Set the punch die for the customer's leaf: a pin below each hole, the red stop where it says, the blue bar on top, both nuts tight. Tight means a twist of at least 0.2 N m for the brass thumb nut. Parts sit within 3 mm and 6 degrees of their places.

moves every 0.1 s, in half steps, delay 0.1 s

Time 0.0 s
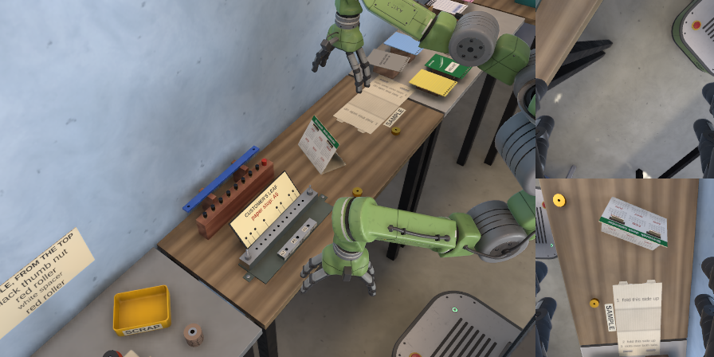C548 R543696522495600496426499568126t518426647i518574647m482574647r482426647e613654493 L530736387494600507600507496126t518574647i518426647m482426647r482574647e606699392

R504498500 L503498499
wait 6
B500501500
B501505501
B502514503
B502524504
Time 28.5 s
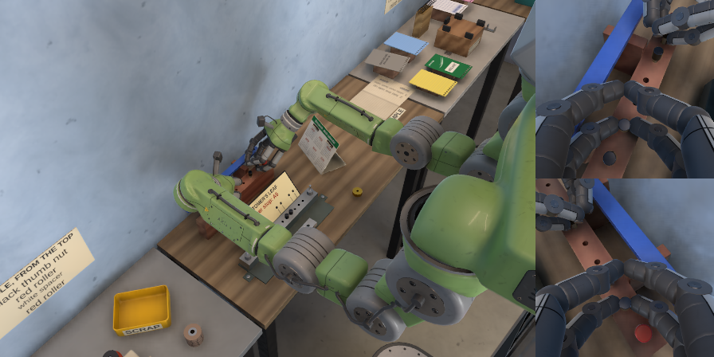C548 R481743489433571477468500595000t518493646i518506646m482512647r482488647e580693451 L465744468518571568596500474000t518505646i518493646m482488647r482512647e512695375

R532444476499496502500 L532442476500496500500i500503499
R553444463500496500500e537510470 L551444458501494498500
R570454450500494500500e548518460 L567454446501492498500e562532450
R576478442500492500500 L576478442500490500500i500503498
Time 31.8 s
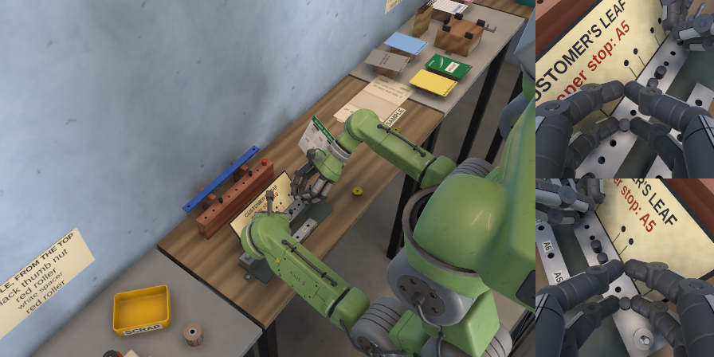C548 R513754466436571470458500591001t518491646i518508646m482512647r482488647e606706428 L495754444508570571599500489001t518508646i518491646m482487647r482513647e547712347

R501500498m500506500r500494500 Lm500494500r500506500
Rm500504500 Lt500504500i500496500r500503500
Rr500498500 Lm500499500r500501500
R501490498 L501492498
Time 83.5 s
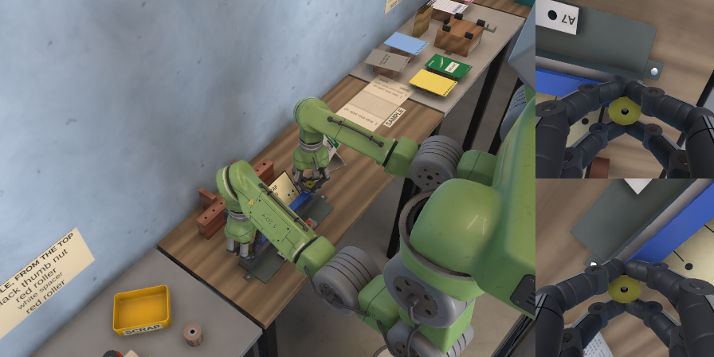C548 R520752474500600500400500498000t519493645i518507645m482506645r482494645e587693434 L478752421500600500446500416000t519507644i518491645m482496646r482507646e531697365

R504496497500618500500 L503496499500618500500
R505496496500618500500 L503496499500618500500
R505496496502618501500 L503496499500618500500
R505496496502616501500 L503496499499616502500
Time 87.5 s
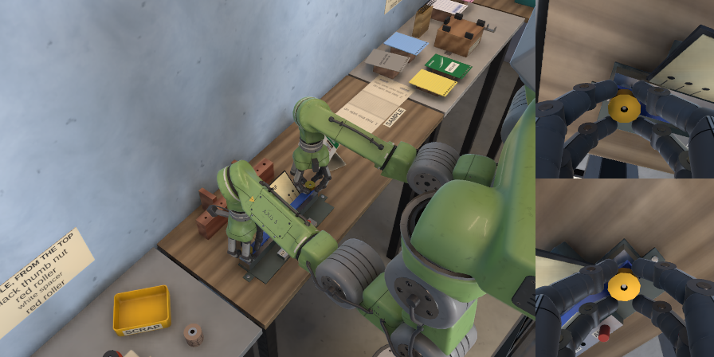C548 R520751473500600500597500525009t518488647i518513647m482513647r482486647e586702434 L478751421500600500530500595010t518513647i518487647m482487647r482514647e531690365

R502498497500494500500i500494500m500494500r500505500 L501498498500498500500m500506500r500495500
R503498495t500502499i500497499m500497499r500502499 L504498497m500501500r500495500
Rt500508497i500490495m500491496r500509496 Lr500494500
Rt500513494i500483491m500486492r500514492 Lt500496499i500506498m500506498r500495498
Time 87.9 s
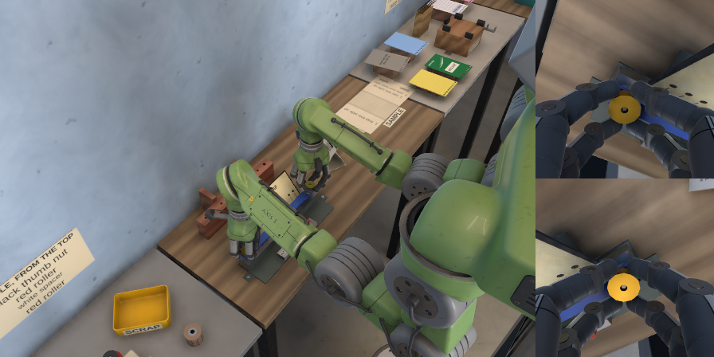C548 R521751473500600500593500536007t518487647i518510648m482508647r482490647e585708435 L478752421500600500522500597009t518512647i518488647m482491647r482509647e531689365

Rt500515493i500480489m500484491r500517491 Lt500492497i500513495m500513495r500490495
R502498497500516500500m500483491r500517492 L502498497500514500500t500490496i500516493m500517492r500488493
R500496496499560502500i500482491m500484492 L502498497502558501500
R500496496499600502500r500514493e500490500 L502498497502598501500t500491496i500515493r500487493
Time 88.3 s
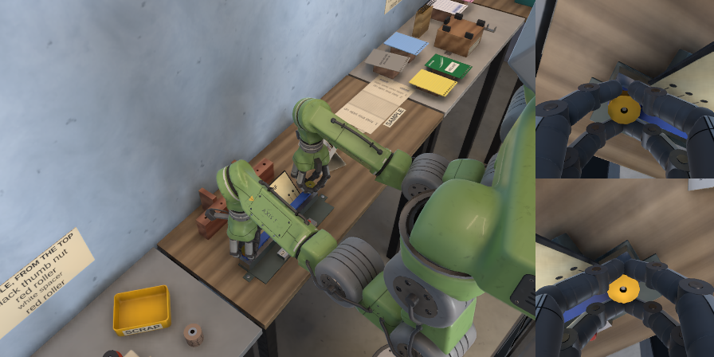C548 R521752473500600500595499532000t519493645i518507645m482503644r482495644e585708435 L478752421500600499526500596003t519509646i518490646m482493647r482506646e531689365

R499496497500616500500r500514493 L502496497500616500500t500490496i500516493m500516492r500486493
R499496497500620500500 L502496497500618500500t500489495i500518492m500518491r500484492
R499494497502620501500 L501498498500618500500t499489495i500519491m500519490r500482491
R499496497502620501500 L501496498500618500500
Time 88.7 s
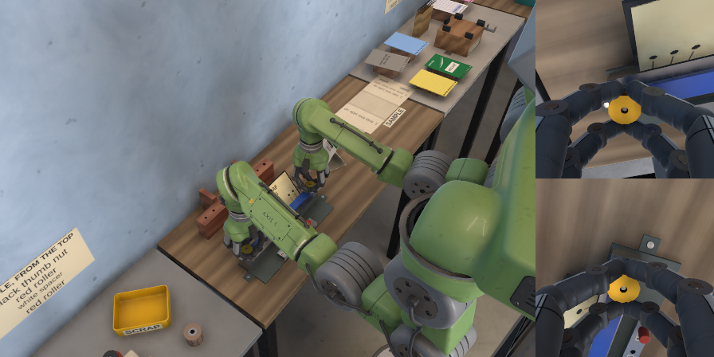C548 R521752473500600500589500455000t519493645i518507645m482502644r482496644e585705434 L478752421500600500587500549001t519508645i518491646m482494646r482506646e531693364

R500496500500618500500 L503496499500618500500t499489495
R500496500499618502500 L501498498500620500500m500519490
R500496500500618500500 L503496499500618500500
R502496501500618500500 L503496499499618502500
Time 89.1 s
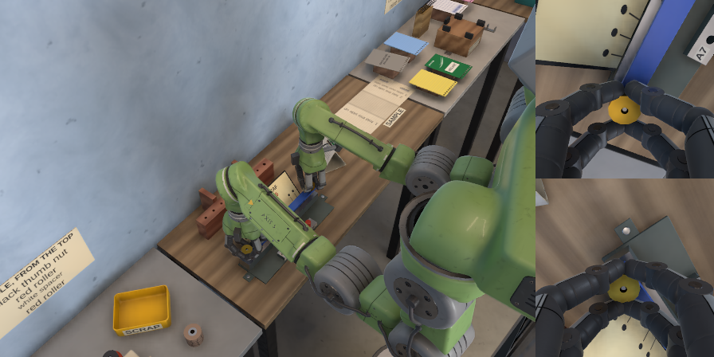C548 R520752473500600500511500401000t519493645i518507645m482502644r482496644e586700434 L478752421500600500588500453000t519507645i518491646m482495646r482506646e531697365

R503496499502618501500 L503496499499618502500
R503496499502618501500 L503496499500618500500
R503496499500618500500 L503496499500618500500
R504496500499618502500 L503496499500618500500
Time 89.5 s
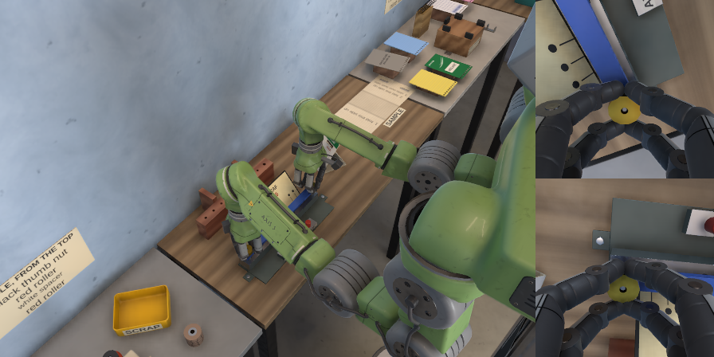C548 R520752473500600500438500421000t519493645i518506645m482502644r482496644e587697434 L478752421500600500531500405000t519507645i518492646m482495646r482506646e531700365

R504496500499618502500 L503496499500618500500
R505496498500618500500 L503496499500618500500
R505494498500620500500 L503496499499618502500
R504496497500618500500 L504496497499618502500
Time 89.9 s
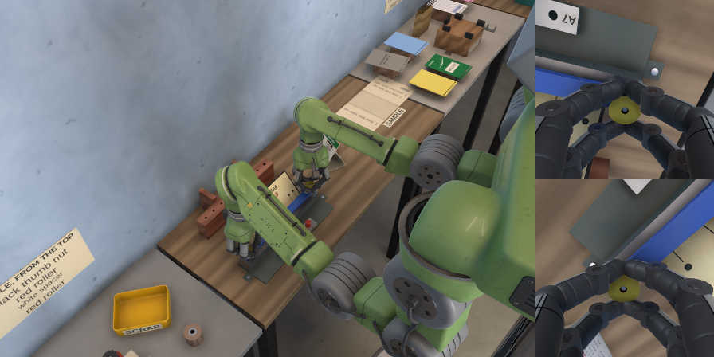C548 R520752474500600500400500498000t519494644i518507645m482502644r482496644e587692434 L478752421500600500446500416000t519507645i518492646m482495646r482506646e530703366

R505496496500618500500 L504496497500618500500
R505494496500616500500 L504496497500616500500
R505496496500616500500 L504496497500616500500
R505494496500618500500 L504496497500618500500
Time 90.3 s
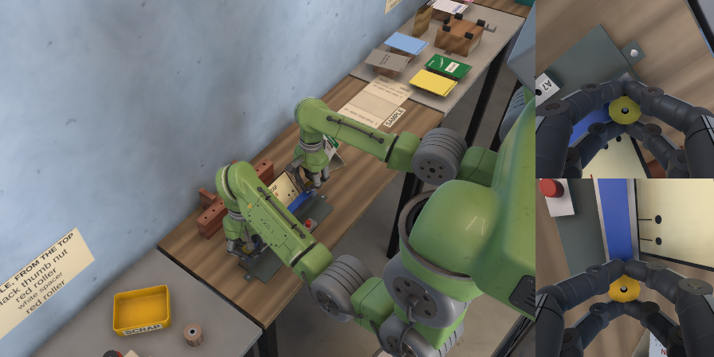C548 R520752474500600500435500576000t519494644i518507646m482503644r482496644e587687434 L478752421500600500401500488000t519507645i518492646m482495646r482506646e530706366

R503494495500618500500 L504496497500618500500
R503496495500618500500 L504496497499618502500
R503494495500618500500 L504496497502618501500
R503494495500618500500t499509496i500483491m500488493r500512493e496486503 L504496497500618500500t499490495m500518491r500483491e492528507
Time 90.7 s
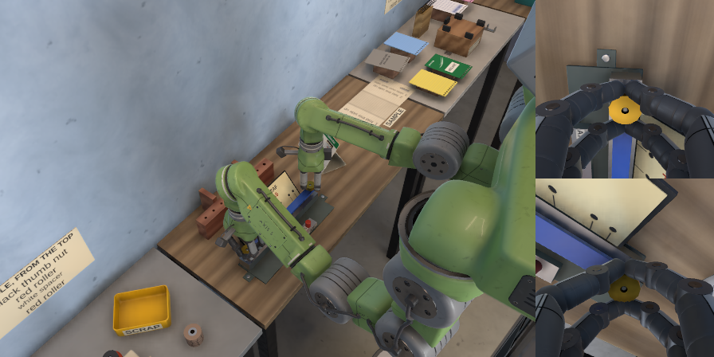C548 R521752474500600500529500596000t519494644i518507646m482503644r482496644e587682434 L478752421500600500436500577000t519507645i518492646m482495646r482506646e529710367

R501494494500616500500t499503498i500491495m500496497r500505497 L504496497500618500500t499496497i500510495m500509495r500491495
R501494494500588500500t499494501i500504499m500508501r500493501 L504496497500588500500t499505500i500497499m500495499r500504499
R502494497500502500500t499489502i500511501m500515502r500487502 L503496499500502500500t499510501i500491501m500488501r500511501
R502496497500420500500t499488502i500511501m500515502r500486502 L503496499500422500500t499510501i500490501m500488501r500511501
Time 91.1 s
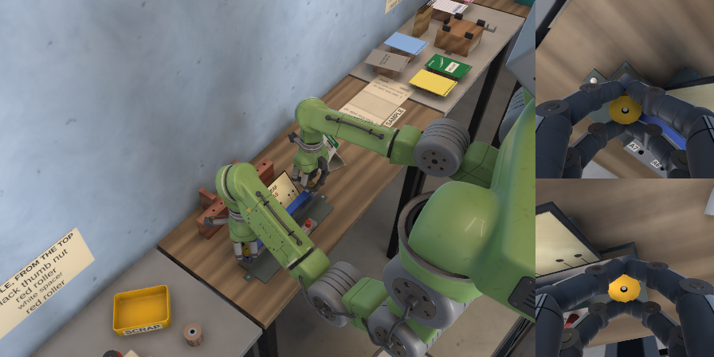C548 R521752473500600500583500556000t519492645i518508646m482505644r482495644e587681434 L478752421500600500500500600003t519509645i518491646m482494646r482507646e529714368

R502496497500386500500t499490502i500510501m500514502r500487502 L504496497500388500500t500508501i500491501m500489501r500510501
R504500497500382500500t500497500i500504500m500505501r500494501 L501498498500382500500t500503500m500495500r500504500
R502500501500384500500i500501500m500501500r500499500 L500500500500384500500t501500500i500499500m500498500
R502500501500382500500i500499500m500498500 L500500500500384500500t500499500i500501500
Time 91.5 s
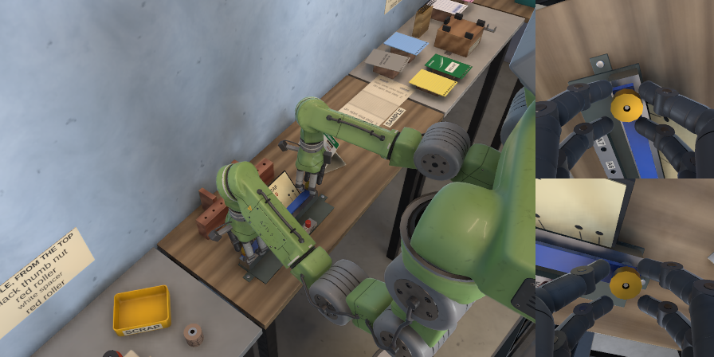C548 R521751473500600500526500596023t518480647i518519647m482520647r482480647e587684433 L478751421500600500435500576023t518519646i518481647m482482647r482518646e529710367

R500498500500382500500t500501500r500502500e499508502 L500498500500384500500m500501500e501490498
R500498500500382500500 L501498498500384500500
R501498498500382500500r500501500 L501498498500384500500
R501498498500382500500 L501498498500384500500
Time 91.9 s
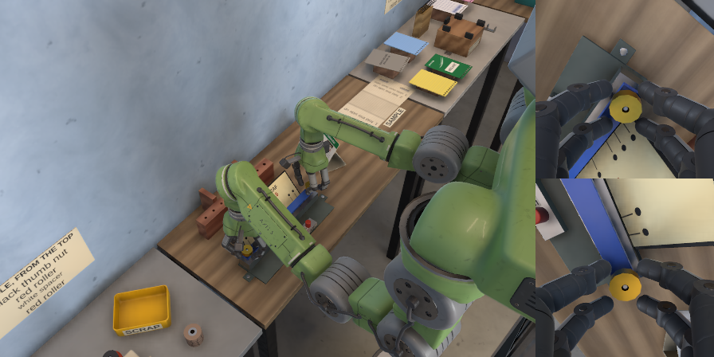C548 R520751474500600500442500582021t519482646i518519646m482518646r482482647e587687434 L478752421500600500400500499021t518518646i518482647m482482646r482518646e529707367

R503498499500382500500 L501498498500384500500
R500500500500382500500 L501498498500384500500
R501500498500382500500e496508503 L502500497500384500500e501488498
R501498498500382500500 L501498498502384501500
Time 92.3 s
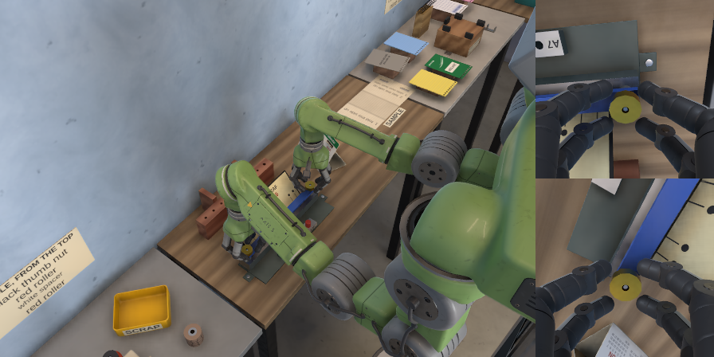C548 R520751474500600500400500507021t519482646i518519646m482518646r482482647e587690434 L478752421500600500436500423021t518518646i518482647m482482646r482518646e530703366

R501498498500382500500 L501498498500384500500
R501498498500384500500 L502498497500384500500
R501498498500384500500 L502498497500384500500
R501500498500382500500 L502500497500384500500
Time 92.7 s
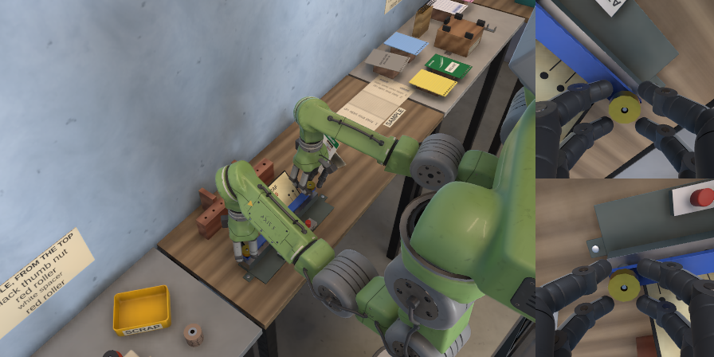C548 R520751473500600500439500420021t519482646i518519646m482518646r482482647e587694434 L478752421500600500529500404021t518518646i518482647m482482646r482518646e531698365

R501500498502382501500e496508503 L501500498500384500500e500488500
R502498497502382501500 L503498499502384501500
R502498497500382500500 L503496499502386501500
R504500497500382500500 L504498497500384500500
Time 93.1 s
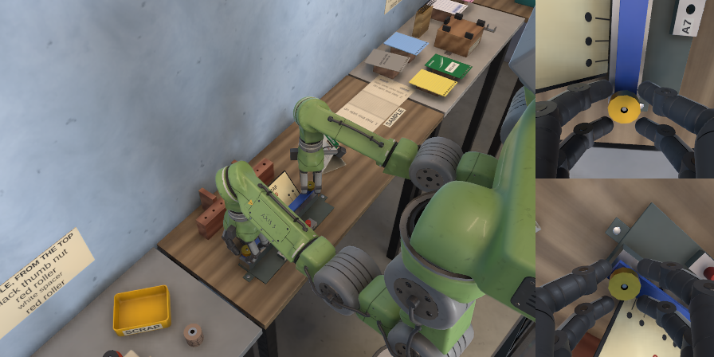C548 R520751473500600500512500401021t519482646i518519646m482518646r482482647e587695434 L478752421500600500587500451021t518518646i518482647m482482646r482518646e531696365

R503498499500382500500 L503500499500384500500
R501498498500382500500t500501500i500499500m500499500r500502500 L503500499500384500500t500499500i500502500m500501500r500499500
R501498498502382501500t500505499i500493498m500493498r500508498e496506503 L503498499500384500500t500495499i500508498m500507498r500493498e500486500
R504500497502382501500t500503500i500497500m500497500r500503500 L503498499502384501500t500497500i500504500m500503500r500498500
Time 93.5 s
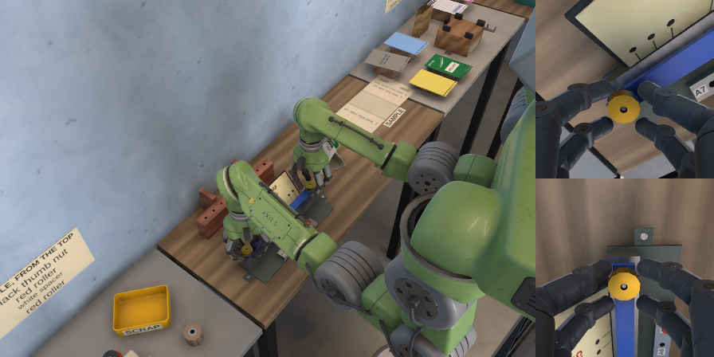C548 R520751473500600500584500446020t519482646i518518646m482518646r482482647e586699434 L478752421500600500594500534020t518518646i518482647m482482646r482518646e531691365

R504498497500382500500t500504500i500496500m500496500r500504500e500506500 L503498499502384501500t500496500i500505500m500504500r500496500e499492502
R503498499500398500500t500503501i500497501m500497501r500503501 L503498499500398500500t500497501i500503501m500503501r500498501
R503498499500442500500t500504500r500504500 L501498498500442500500t500496500i500499500r500497500
Rt500499500i500501500m500496500r500505500e494524503 L501500498500480500500t500495500m500504500r500496500e499508502
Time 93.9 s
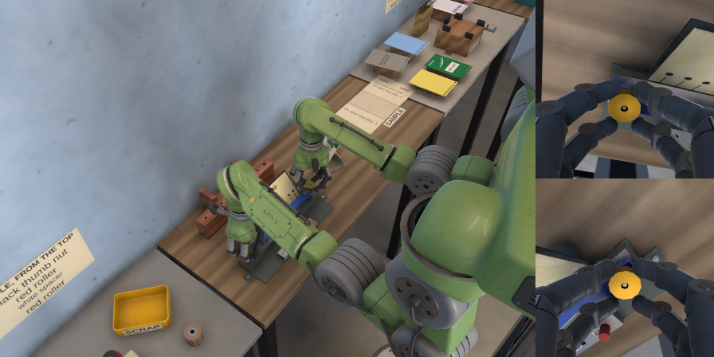C548 R520751473500600500596500527012t519487646i518515647m482513646r482487646e585704434 L478752421500600500538500592010t518514647i518488647m482487646r482514646e531689365

R501500498500498500500m500495500r500505500 Lt500495500m500505500r500496500
Rm500495500r500505500 Lt500495500m500505500
Rm500495500r500505500 Lt500500499m500505500r500496500
Rt500501500i500498500m500498499r500502499 Lt500501499m500500499r500496500
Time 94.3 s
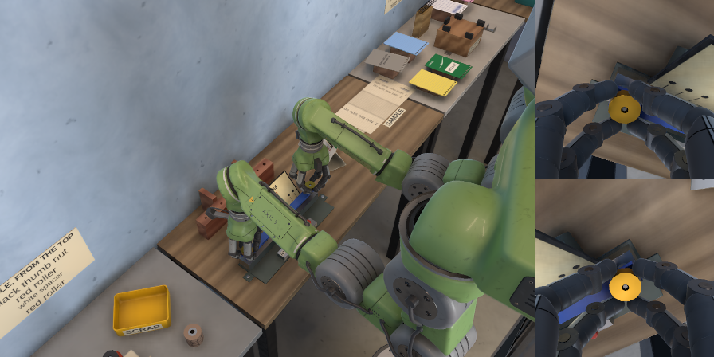C548 R520751473500600500593500536013t519486646i518515647m482509647r482492647e585708435 L478752421500600500530500596008t519510647i518486646m482491647r482510646e531690365

R503498499500516500500t500508497i500488496m500490495r500511495 L501498498500514500500r500496500
R503498499500558500500t500514494i500479491m500481489r500519489 L503498499500554500500t500497499i500502499m500504498r500498499
R503498499500598500500t500517492i500475487m500476486r500525485e500490500 L503498499500592500500t500486494i500518492m500520491r500483491
R501496498500616500500t500519490i500473484m500472482r500529481 L502498497500606500500t500476487i500533481m500534479r500469479
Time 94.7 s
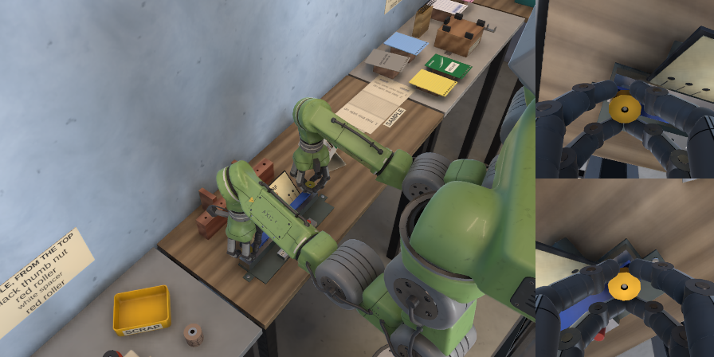C548 R521751473500600500599500517005t519489645i518510645m482506646r482495646e585707435 L478752421500600500546500589009t519511647i518486646m482491646r482507647e531691365

R501496498500618500500t500521488i500471481m500468478r500533477 L500498496500606500500t499468478i500543467m500544463r500457464
R499494497502618501500t499521487i500469478m500463473r500537472 L502496497500608500500t499471478i500542467m500544462r500457463
R499494497502618501500t498521486i500465474m500459469r500541468 L504494497500608500500t498473480m500541464
R500494500502618501500t498524484i500462470m500456464r500544463 L504494497500608500500t498476482i500540469
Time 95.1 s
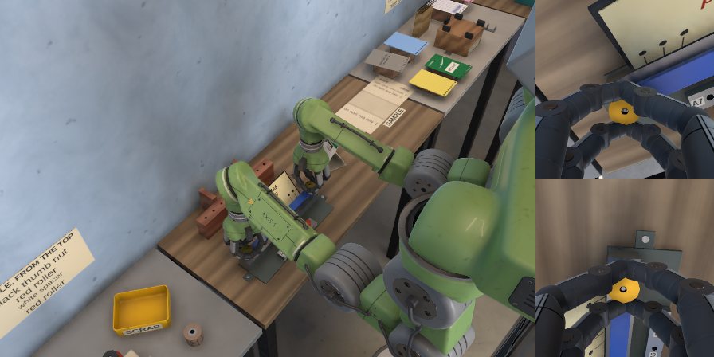C548 R521752473500600500576500435000t520497642i518505643m482505645r482496645e586704434 L478752421500600500596500529000t520500642i518493643m482498644r482505644e531694365

R500494500500618500500t498524483i500461469m500456463r500544462 L502494497502608501500t498506505i500498503m500498503r500500502e496522503
R502494501500616500500i500461468 L501494498502608501500t498505505i500500503r500499502
R502494501502618501500r500544462 L501496498500608500500t498503504i500501502
R502494501502618501500t499491505i500505503m500503502r500498502 L503498499500608500500i500504500
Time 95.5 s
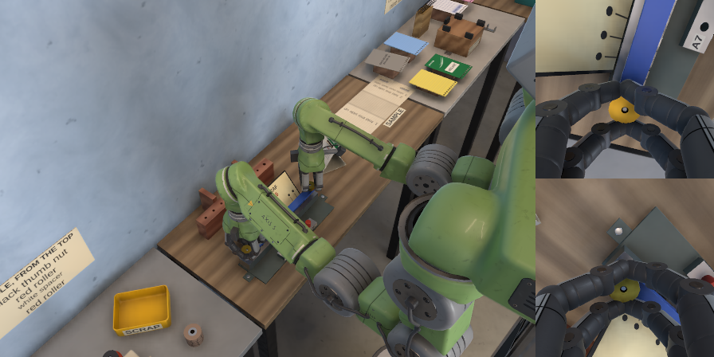C548 R520752473500600500499500400000t520498642i518506644m482504644r482496645e586700434 L478752421500600500587500451000t520503645i518490646m482497646r482506646e531698365

R503496499500618500500t499495505i500500503m500500502r500500501 L501500498500608500500i500506500
R503496499500618500500e496484503 L503500499499608502500t498490495i500518491m500516491r500482491e495506504
R504498500500618500500t499501502i500497501 L503500499499608502500t498483490i500527484m500525484r500473484
R504500500500618500500t499509496i500484492m500482491r500518491 L503500499500608500500t498481489i500530482m500527482r500471482
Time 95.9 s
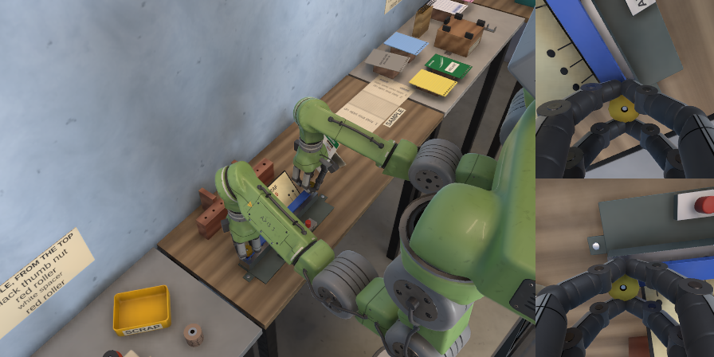C548 R520751473500600500422500437000t520495646i518507647m482506647r482495647e587696434 L478751421500600500525500403000t520503646i518491648m482497647r482505647e530700365

R505500498500618500500t498522486i500465476m500464475r500536475 L503498499500608500500t498476484i500538474m500535474r500463473
R505500498500618500500t498532475i500453458m500452457r500547457 L503498499499608502500t498474482i500540471m500537471r500461470
R505498498500618500500t498530477i500455460m500453458r500546458 L503498499499608502500t498475483i500539472m500536472r500462471
R505498498500618500500t498528478r500545459 L504498500500608500500t498474482i500541470m500538470r500460469
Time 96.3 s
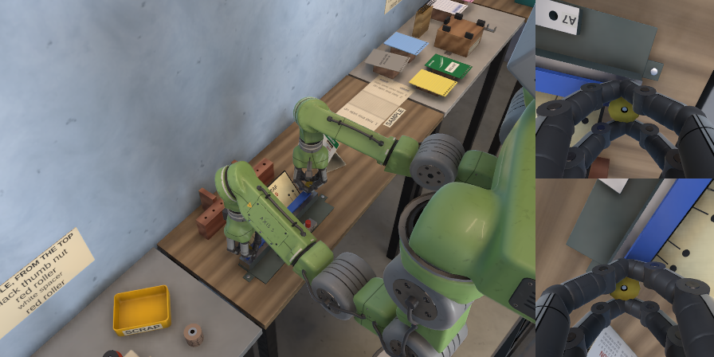C548 R520751474500600500405500531000t520499644i518506646m482503646r482496646e587690434 L478752421500600500438500421000t520501645i518492647m482498646r482504646e530704366

R504498497500618500500m500455460 L504498500500608500500t498474481i500542468m500539468r500459467
R504496497500618500500t498528479 L504498497500608500500m500538469
R504496497502618501500 L504498497500608500500t498476483i500539471m500536471r500460469
R505498496502616501500 L504498497500606500500t498474481i500542467m500538468r500458465
